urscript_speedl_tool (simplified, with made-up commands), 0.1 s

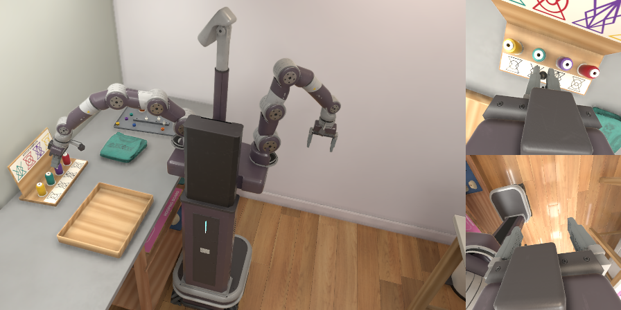R 473 1036 1379, 0 100 0, 97 0 -24, 94. L -737 1185 1333, -37 93 -5, 4 7 100, 16. Base. Camera 1316, 4 63 78, 100 -7 0

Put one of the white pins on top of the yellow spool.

right: speedl(in_tool([-0.003, 0.000, -0.001, 0.00, 0.00, 0.00]), a=5)
right: rq_move(0)
left: speedl(in_tool([0.100, -0.195, 0.056, 0.10, -0.01, -0.62]), a=5)
left: rq_move(227)
set_base([0.000, 0.000, 0.00])
